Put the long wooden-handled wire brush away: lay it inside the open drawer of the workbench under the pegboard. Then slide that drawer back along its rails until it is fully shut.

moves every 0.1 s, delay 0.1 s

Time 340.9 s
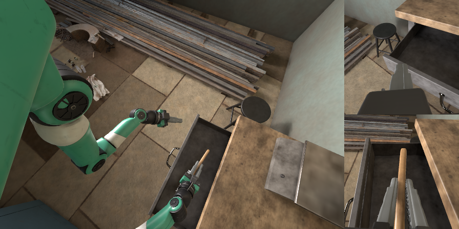C569 R537688254549559564580500439013e458628184 L514680310579560510512500401000e430622258

R500532500e501529501 L500532500e500530501
R500530499e500529500 L500530500e500529500
R500530499e500529500 L500530500e500529500
R500529499e500529500 L500528500e500529500
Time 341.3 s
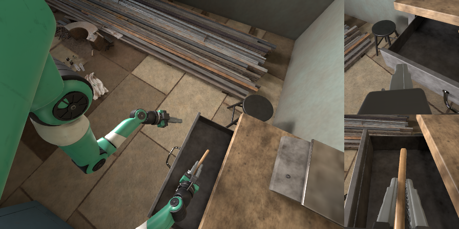C569 R537689254549559564580500439013e459628185 L514682310579560510512500401000e431623258

R500529500e500529500 L500529500e500529500
R500528500e500529500 L500528500e500529500
R500528500e500529500 L500528500e500529500
R500529500e500529500 L500529500e500529500
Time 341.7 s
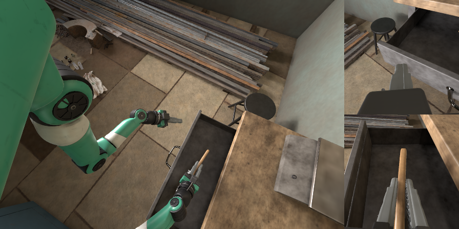C569 R537690254549559564580500439013e459628185 L514682310579560510512500401000e431623258

R500530500e500529500 L500530500e500529500
R500529500e500529500 L500529500e500529500
R500528500e500529500 L500529500e500529500
R500528500e500529500 L500528500e500529500
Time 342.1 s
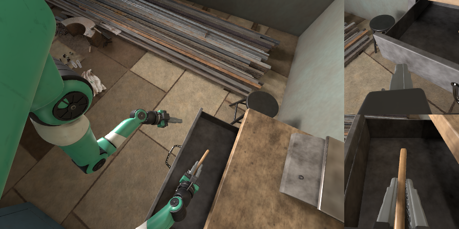C569 R537690254549559564580500439013e459628185 L514682310579560510512500401000e431623258

R500528500e500529500 L500528500e500529500
R500529500e500529500 L500529500e500529500
R501529500e500529500 L500529500e500529500
R500529500e500529500 L500529500e500529500
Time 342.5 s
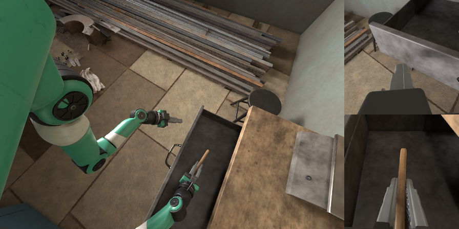C569 R537689254549559564580500439013e459628185 L514682310579560510512500401000e431623258

R500528500e500529500 L500528500e500529500
R500527499e499529499 L500527500e500529499
R500524499e498530499 L500524500e499529499
R500519499e498525499 L500518500e499524498
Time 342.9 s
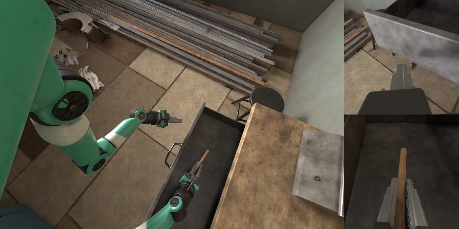C569 R537689254549559564580500439013e459628185 L514681310579560510512500401000e431622258

Re499517499 L500512500e499516499
hold
hold
L500501500
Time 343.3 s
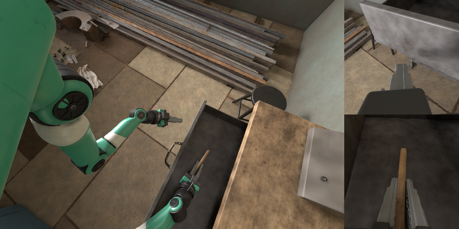C569 R537687254549559564580500439013e458629184 L514680310579560510512500401000e430623258

R500501500
hold
hold
R500501500500500500529
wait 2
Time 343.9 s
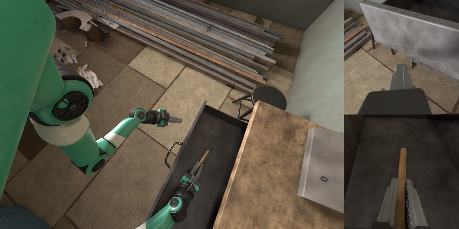C569 R537688254549559564580500439019e458629184 L514680310579560510512500401000e430623257

R500500500
hold
R499491498
R498478496
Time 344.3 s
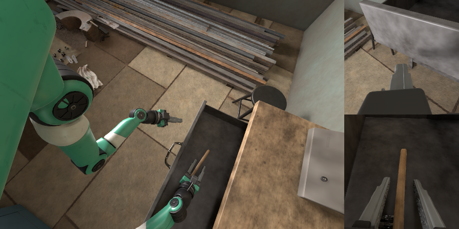C569 R537688254549559564580500439042e458629184 L514680310579560510512500401000e430623257

R496462492501501499500 L502501493500501500500
R494450488502502499500 L506502483500502500500
R492442484503503498500 L512503473500504499500
R491439481503504497500 L519503468500505499500
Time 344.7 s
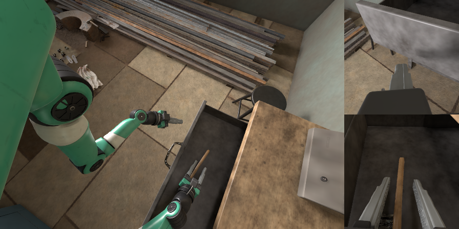C569 R536679252550558564579500439042e454629182 L515680308579560509512500401000e429623258

R491440479504505497500 L528502467500506499500
R492445479504505496500 L537501469500507499500
R493453480505505496500 L545499471500509498500
R494462483504504496500 L551499471500510498500
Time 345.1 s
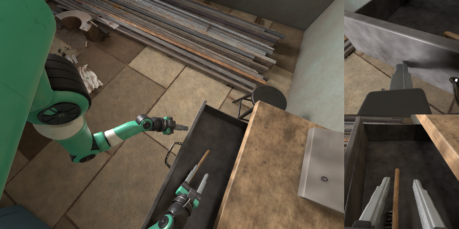C569 R533659246555554564576500435042e446629178 L523681298580560505505500400000e423624266

R497473486503503497500 L559499467500511498500
R500483492 L563499465499511498500
L564499465499511498500
L565499465499512498500
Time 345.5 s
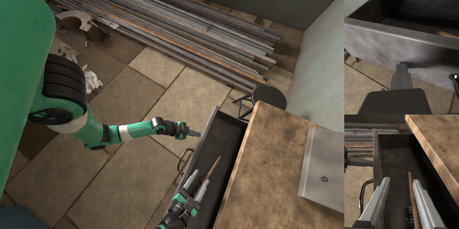C569 R531651242558550564574500432042e442628176 L540681289581558496495500400000e431627277

L566499465500512498500
L566499465500512498500
L565499465500512499500
L564499466500512499500
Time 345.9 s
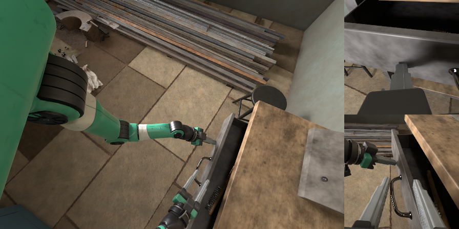C569 R531650242559550564574500432042e441628175 L560681278581557486483500402000e449629281

L561498468499511499500
L556498470499511499500
L549499474499509499500
L542499478500508499500
